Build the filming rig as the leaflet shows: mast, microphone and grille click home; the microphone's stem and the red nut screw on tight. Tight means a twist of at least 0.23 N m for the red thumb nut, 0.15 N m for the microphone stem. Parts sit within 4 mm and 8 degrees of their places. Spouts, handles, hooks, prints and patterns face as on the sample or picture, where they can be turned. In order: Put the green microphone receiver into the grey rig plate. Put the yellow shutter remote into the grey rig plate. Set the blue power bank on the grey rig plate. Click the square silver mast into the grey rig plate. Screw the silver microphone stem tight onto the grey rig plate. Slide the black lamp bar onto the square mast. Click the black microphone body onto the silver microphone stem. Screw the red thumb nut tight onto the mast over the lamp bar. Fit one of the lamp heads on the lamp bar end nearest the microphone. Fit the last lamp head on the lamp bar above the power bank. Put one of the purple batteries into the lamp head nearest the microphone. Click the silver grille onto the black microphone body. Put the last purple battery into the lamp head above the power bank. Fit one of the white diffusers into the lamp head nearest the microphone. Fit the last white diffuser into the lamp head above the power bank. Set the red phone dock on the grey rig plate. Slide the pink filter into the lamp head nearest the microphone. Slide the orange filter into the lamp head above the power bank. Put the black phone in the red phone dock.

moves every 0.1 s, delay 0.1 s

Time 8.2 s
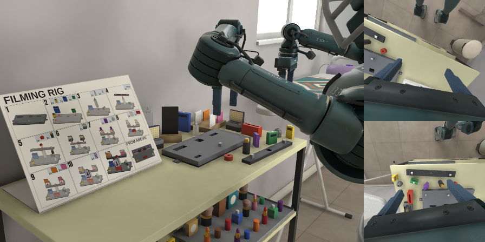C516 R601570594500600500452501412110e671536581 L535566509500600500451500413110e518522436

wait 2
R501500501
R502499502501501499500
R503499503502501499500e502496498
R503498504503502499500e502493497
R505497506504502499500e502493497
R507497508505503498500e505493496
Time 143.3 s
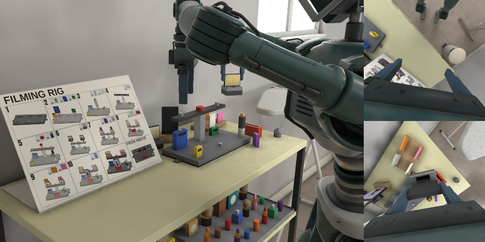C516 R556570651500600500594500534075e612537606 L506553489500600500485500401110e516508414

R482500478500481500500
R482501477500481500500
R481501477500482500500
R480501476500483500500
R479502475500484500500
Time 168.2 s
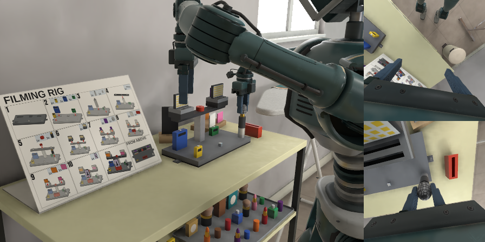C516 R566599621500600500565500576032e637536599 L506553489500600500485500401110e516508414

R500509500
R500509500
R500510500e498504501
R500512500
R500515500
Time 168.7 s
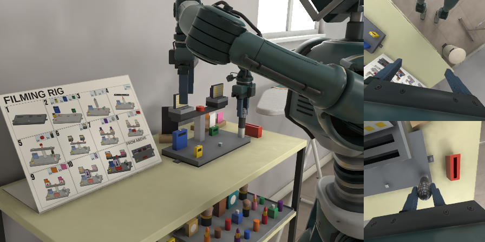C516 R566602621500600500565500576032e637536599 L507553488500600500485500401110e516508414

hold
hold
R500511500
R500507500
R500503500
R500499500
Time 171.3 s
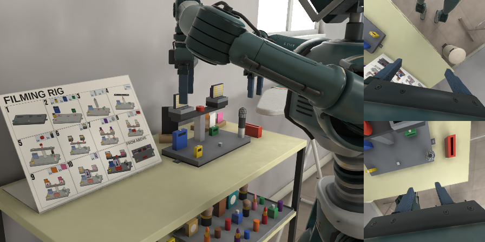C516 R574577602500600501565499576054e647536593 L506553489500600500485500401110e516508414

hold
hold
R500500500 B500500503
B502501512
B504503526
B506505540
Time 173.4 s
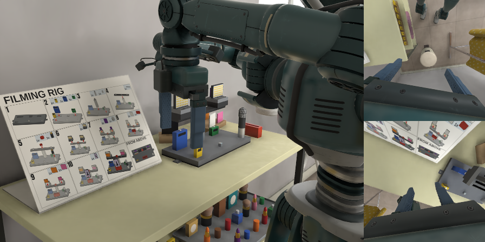C516 R490577544500600501508499600054e555536580 L502553412500600500546500411110e554508358

hold
hold
hold
hold
hold
R500500499500497500500
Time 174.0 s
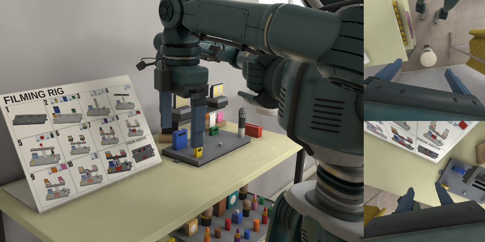C516 R490577545500600500508500600054e555536580 L502553413500600500545500411110e553508358

R499499497500493501500
R499499495501489501500
R498499495501486501500
R498500495501484501500
R498500495500483502500
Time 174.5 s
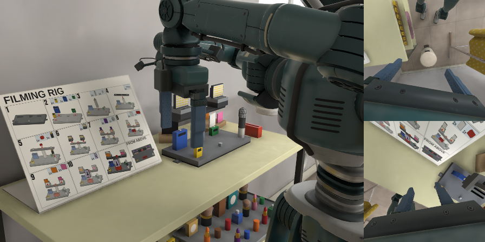C516 R490577542498600501488498599054e554536580 L502553413500600500545500411110e553508358

R499499495501482502500
R499499496501482501500
R499499495501482501500e497503500
R499499495501483501500e497504500
R499499495502483501500e496503500
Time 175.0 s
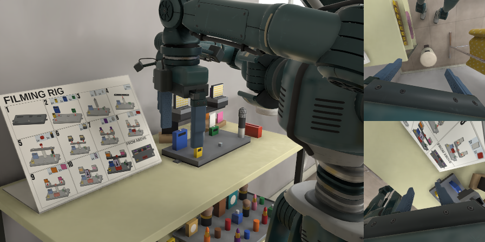C516 R489576540495600502457496590054e553537580 L502553413500600500545500411110e553508358

R499499496502484501500
R499500496501488501500
R499500496500492501500
R499500498500496500500
hold
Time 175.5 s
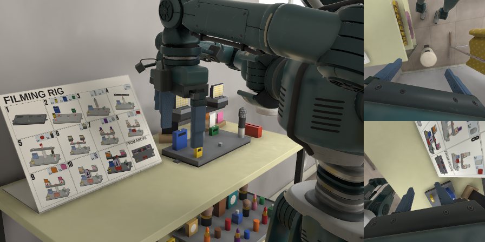C516 R489576538493600503440494580054e552537580 L502553413500600500545500411110e553508358

R500500500500500500500
hold
B499500500
B494498500
B484493500
B472488500
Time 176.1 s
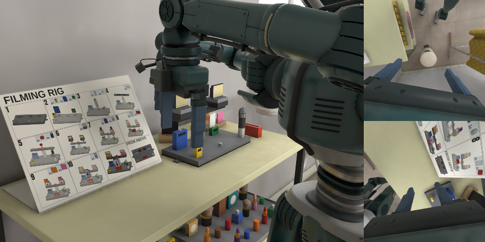C516 R489576539493600503440494580054e554537582 L503553413500600500545500411110e555508360

B461484500
B452481500
B445478500
B441476500
B438475501
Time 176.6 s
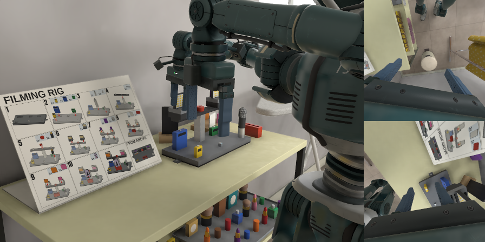C516 R504576555493600503440494580054e567537597 L517553430500600500545500411110e569508376

B439475501
B441476500
B447478500
B454481500
B463485500
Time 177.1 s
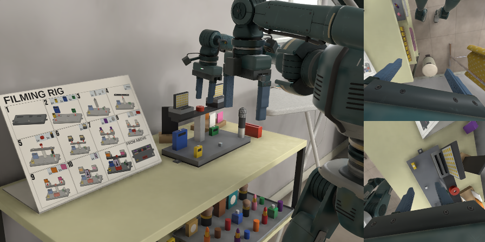C516 R527576583493600502440494580054e592537627 L541553458499600500546500411110e594508405

B473489500
B485494500
hold
hold
hold
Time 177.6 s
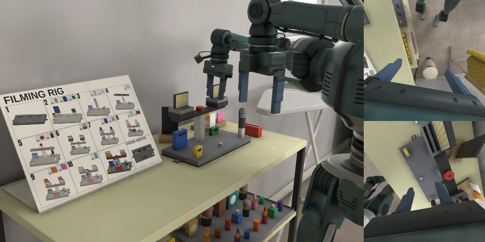C516 R534576591493600502440494580054e597537633 L548553466500600500545500411110e599508411

hold
hold
hold
hold
R492502504500497500500
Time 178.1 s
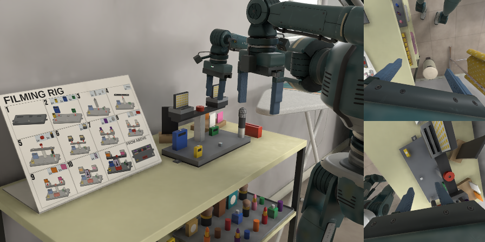C516 R534576591493600503440494580054e597537633 L547553466500600500546500411110e599508411

R484505510501492501500
R476508515502488501500
R471509517502484501500
R472508516502482501500
R476507514502481501500
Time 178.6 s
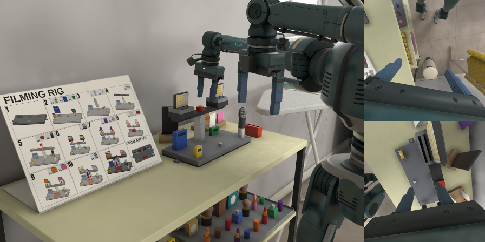C516 R523579597492600503426492567054e592536632 L547553466500600500546500411110e599508411

R478506513503481502500
R478506512503481502500
R478506512503481501500
R478506511503481501500
R477506510503481501500
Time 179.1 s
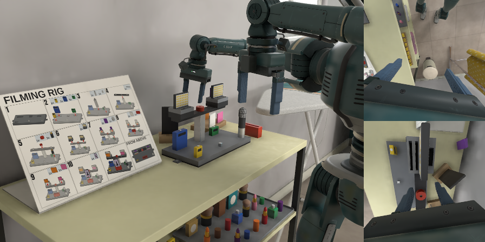C516 R511583603489599504408488537054e585536631 L547553466500600500546500411110e599508411

R477506509503480501500
R477507508503480501500
R476507507503481502500
R476507506504481501500
R476506505504481501500
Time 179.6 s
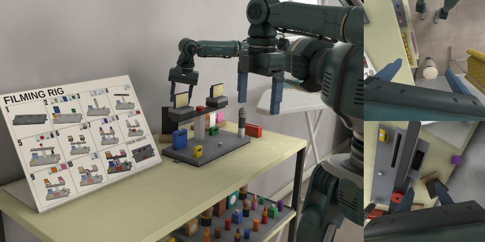C516 R499586608485599504401485503054e577536628 L547553466500600500546500411110e599508411

R475506503504481501500
R475506503504481501500
R475506501504481501500
R475506500504481501500
R475506499504481501500
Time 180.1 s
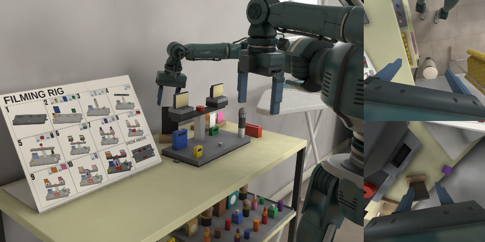C516 R486589609482598506406485468054e567538624 L547553466500600500546500411110e599508411

R475506499504481501500
R475507498505481501500
R476507497505481501500
R476509497505482501500
R477510498505482501500
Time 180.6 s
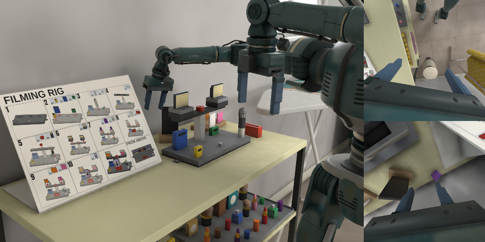C516 R473593607479598506423488437054e557540618 L547553466500600500546500411110e599508411

R478513498505481500500e482502487
R480515498505481500500
R482516498505482501500
R486519499505483500500
R488524499505484500500
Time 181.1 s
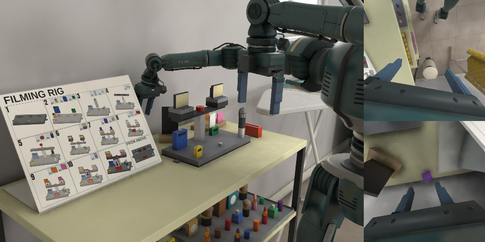C516 R462600606476597507448494415054e549542611 L547553466500600500546500411110e599508411

R490529499504486500500
R493527499503489501500
R497521500503492501500
R499512500502495500500
R500504500
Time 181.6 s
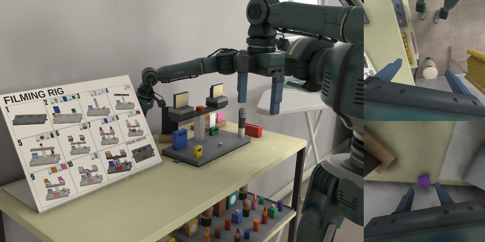C516 R459612606474596508466499406054e546546608 L547553466500600500546500411110e599508411

hold
hold
R498509502
R495518503
R494523502
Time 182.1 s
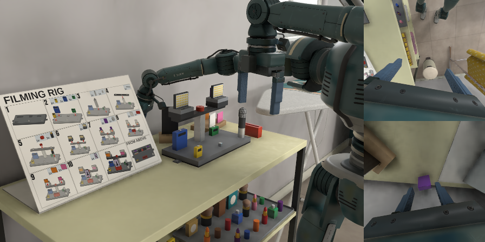C516 R458616606474596508468500405054e545548605 L547553466500600500546500411110e599508411

R494520502
R497512501
hold
R500500500
R500500501500500500480
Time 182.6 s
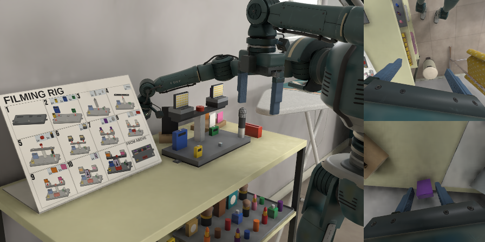C516 R456623607474596508468499405054e543550602 L547553466500600500546500411110e599508411

hold
R500500500
hold
hold
hold
R500500500500500500497
R500500500500500500497
R500500500500500500497
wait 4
R501494500499502500500
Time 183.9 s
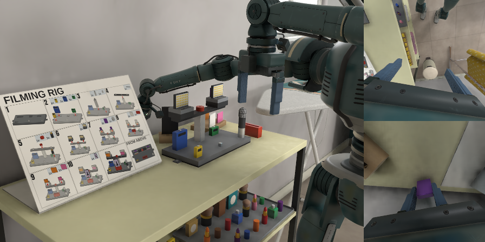C516 R456623607474596508468499405037e543550602 L547553466500600500546500411110e599508411

R502488499498506500500
R505482498496511500500
R508480496495515499500
R510481497494518498500
R510484496493519498500
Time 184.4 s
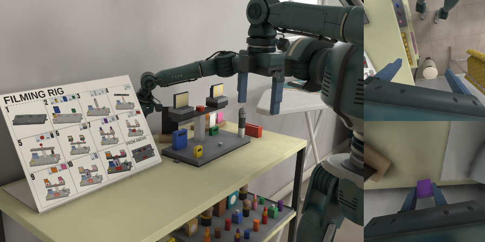C516 R459614606477597506449494414037e545547606 L547553466500600500546500411110e599508411

R509488496494519499500
R507489496494519499500
R507490497494519498500
R507490497495519498500
R508490497495519498500
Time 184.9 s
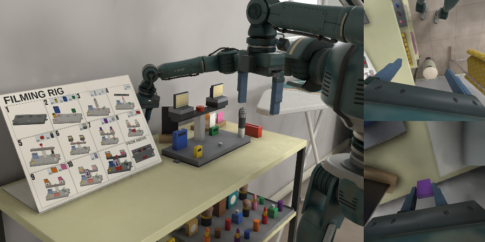C516 R463608604482598503423488438037e548545609 L547553466500600500546500411110e599508411

R508490497495519498500
R508490497495519498500
R507490497495519497500
R507490497496519497500
R507490497496519498500
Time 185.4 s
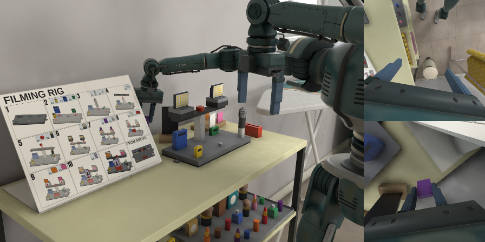C516 R467603602487599500406488469037e549543610 L547553466500600500546500411110e599508411

R508491497496519498500
R508491498496520498500
R507491497497520498500
R507491497497519497500
R507491497497519497500
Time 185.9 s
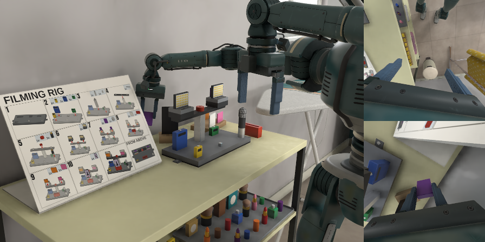C516 R471598601491600498400491505037e551542612 L547553466500600500546500411110e599508411

R507491498497520497500
R506491498497520498500
R506491497497519498500
R506492497497519498500
R506492497497519498500
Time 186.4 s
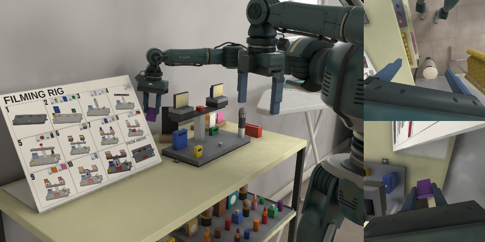C516 R475593600494600496408497539037e552541614 L547553466500600500546500411110e599508411

R506493498497520498500
R506493498498520497500
R506493498498520497500
R506492497498519498500
R506493497497519498500
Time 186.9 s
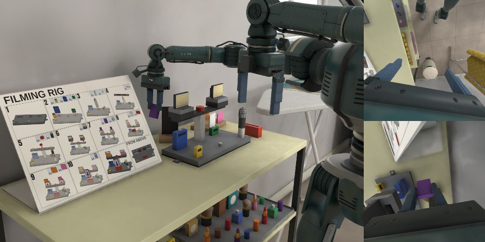C516 R478590599497600493428502569037e554540615 L547553466500600500546500411110e599508411

R505493497497520498500
R505494498498520498500
R505494498498520498500
R505494498498520498500
R505494498497519498500
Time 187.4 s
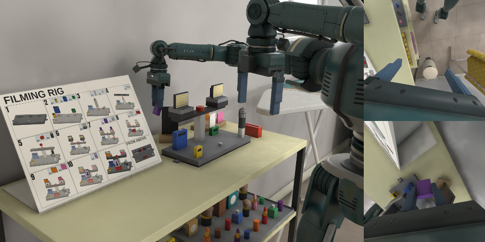C516 R481586598497599490457508590037e556540617 L547553466500600500546500411110e599508411

R505494498497519498500
R504494498498520498500
R504494497498520498500
R504494497497520498500
R505495498497519498500
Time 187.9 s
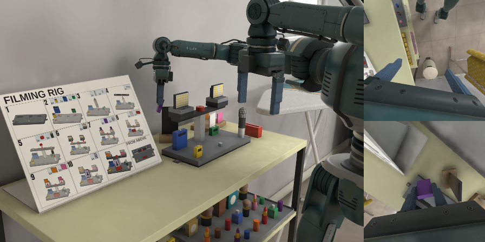C516 R483583596497599486492513599037e558539618 L547553466500600500546500411110e599508411

R505495498498519497500
R505495498498520497500
R505494497497520497500
R505494497497519498500
R505494497497519497500
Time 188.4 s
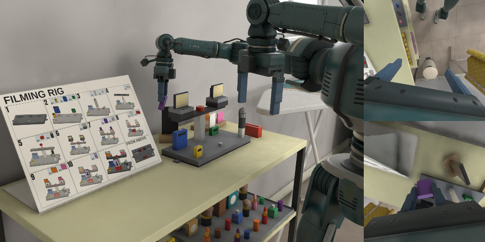C516 R486580595496599483527517595037e560538620 L547553466500600500546500411110e599508411

R505494497497519497500
R506493497497519496500
R507492497497519495500
R508491497497519494500
R509489496497518493500
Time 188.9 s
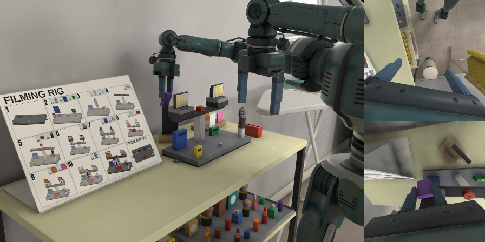C516 R489577594498598480559518579037e562538621 L547553466500600500546500411110e599508411

R510486496498515492500
R514479495499507489500
R517474495500499487500
R513479496501496489500
R508489498501496493500
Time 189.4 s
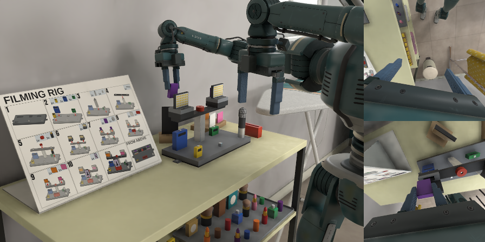C516 R496566592513597479569506572037e558538619 L547553466500600500546500411110e599508411

R505494499501497496500e496495497 Le500501500
R504495498501497497500e498493497
R503495497501497497500e499490499 Le500501500
R504497499501497497500e500488499 Le500500500
R503505502e504494502
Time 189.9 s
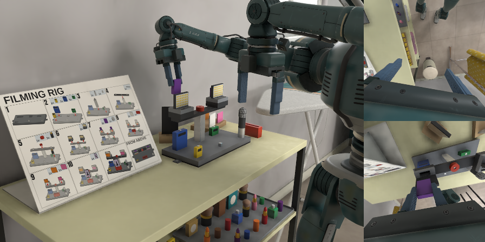C516 R498564591520596482566501576037e557534617 L547553466500600500546500411110e599508411

R502518502500499499500e505501503
R501527501
R500525500
R501516500
R501506500
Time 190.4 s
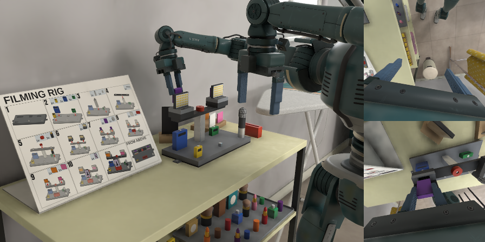C516 R499574591522596482565500576037e559535619 L547553466500600500546500411110e599508411

R500501500
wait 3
R501501500
R501503499499501499500
R501508499
R501511499
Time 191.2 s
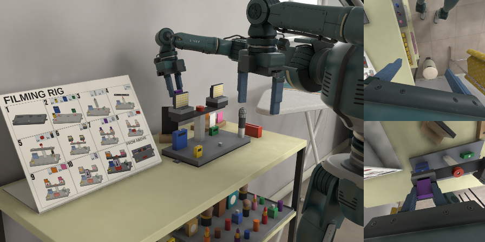C516 R499575591522596481566500576037e559535619 L547553466500600500546500411110e599508411

R500513500
R500512500
R500508500
hold
hold
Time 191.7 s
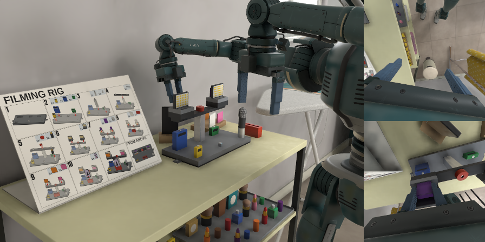C516 R499580591522596481566500576037e560536619 L547553466500600500546500411110e599508411

R500502500500500500510
hold
hold
hold
R500494500
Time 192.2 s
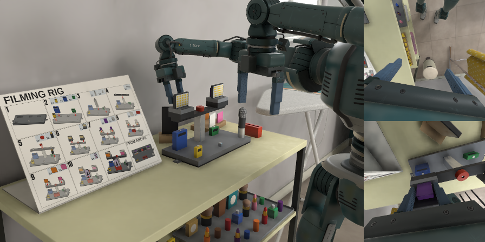C516 R499581591522596481566500576047e560536619 L547553466500600500546500411110e599508411

R500486500
R500480502500501500500
R499479505500502501500
R500487515501505503500
R501499531502508505500
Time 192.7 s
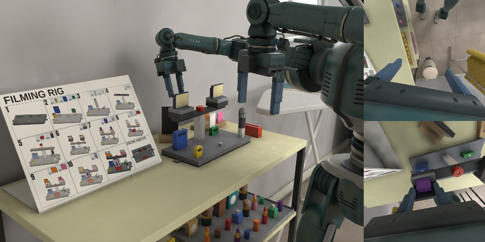C516 R499573592520596480567501574047e560536620 L547553466500600500546500411110e599508411

R503509544503507507528
R503513552505502508500
R505513554506497508500
R507511554507494508500
R511511552508492507500e522515508
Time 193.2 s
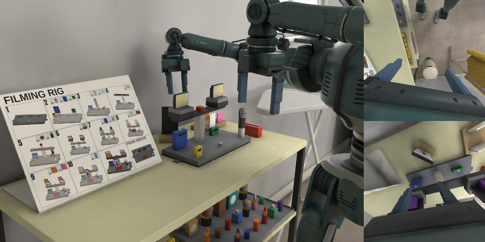C516 R500577614508599485571505570070e569540625 L547553466500600500545500411110e599508411

R516511551508491507500e523516509
R520511549507491507500e528519508
R525511548507492507500
R527511544507493508500
R531512543508495508500
